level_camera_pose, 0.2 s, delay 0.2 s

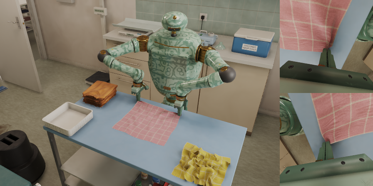R -27 984 1508, 1 100 0, -49 0 -87, 1. L 251 983 1326, 0 100 1, 48 0 87, 2. Base. Camera 1001, -1 52 85, 100 2 0
R493746627501600500451500413001 L563746581500600501548500587002 B500500500

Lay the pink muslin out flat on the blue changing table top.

R494746626501600500451500413000 L565746581500600501549499587003
